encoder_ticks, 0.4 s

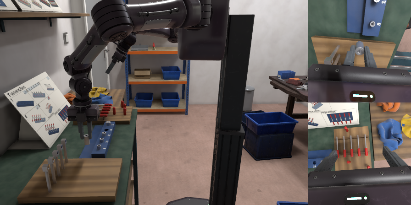R joints 40 59 -41 113 -67 -37 109, 545 -233 275, 56 10 -82, 18 -98 0, 110. L joints 87 48 -119 90 -59 -2 52, 474 284 121, 0 0 -100, -98 -18 0, 21. Torso joints 916. Base. Camera 71 1086 568, 15 -93 -34, -99 -16 -1
2498,2714,1576,3339,1284,1622,3283,110,3040,2598,690,3077,1382,2022,2641,21,916,0,0,2048

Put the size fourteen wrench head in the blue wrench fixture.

2498,2715,1577,3341,1283,1622,3285,110,3015,2455,729,3072,1352,2001,2778,0,915,0,0,2048
